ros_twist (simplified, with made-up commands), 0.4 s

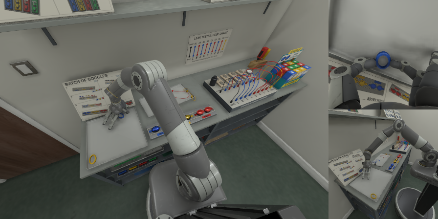R 625 347 832, 11 14 -99, -65 76 3, 35, tips 0 -30 158, 30 124 158, 0 28 160, -30 124 157. Base. Camera 14 139 1592, 61 -15 -78, -24 -97 0

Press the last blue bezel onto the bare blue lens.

twist: {linear: {x: 0.001, y: 0.000, z: 0.026}, angular: {x: 0.00, y: 0.00, z: 0.00}}
gripper: {position: 0.019}
thumb: {thumb_x: 0.000, thumb_y: 0.002, thumb_z: -0.003}
index: {index_x: 0.000, index_y: -0.025, index_z: 0.020}
middle: {middle_x: 0.000, middle_y: -0.005, middle_z: -0.003}
ring: {ring_x: 0.000, ring_y: -0.026, ring_z: 0.019}
cmd_vel: {linear: {x: 0.000, y: 0.000}, angular: {z: 0.000}}
